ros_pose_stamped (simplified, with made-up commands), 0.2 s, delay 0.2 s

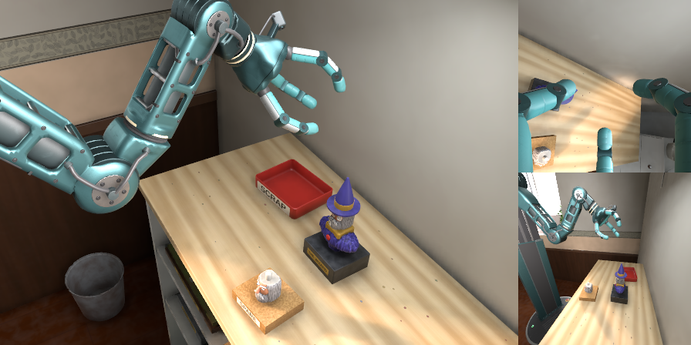R 592 190 355, 80 -16 -57, 11 -91 41, 71, tips 0 -44 152, 38 22 153, -38 22 153. Camera 408 -479 752, 10 78 -62, 99 -12 1
pose: {position: {x: 0.5916, y: 0.1898, z: 0.3546}, orientation: {x: 0.876, y: 0.144, z: 0.431, w: 0.162}}
gripper: {position: 0.0713}
thumb: {thumb_x: 0.0000, thumb_y: -0.0443, thumb_z: 0.1523}
index: {index_x: 0.0379, index_y: 0.0219, index_z: 0.1528}
middle: {middle_x: -0.0379, middle_y: 0.0219, middle_z: 0.1528}

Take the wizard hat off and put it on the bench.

pose: {position: {x: 0.5912, y: 0.1892, z: 0.3169}, orientation: {x: 0.876, y: 0.144, z: 0.431, w: 0.162}}
gripper: {position: 0.0715}
thumb: {thumb_x: 0.0000, thumb_y: -0.0446, thumb_z: 0.1529}
index: {index_x: 0.0385, index_y: 0.0222, index_z: 0.1530}
middle: {middle_x: -0.0385, middle_y: 0.0222, middle_z: 0.1530}
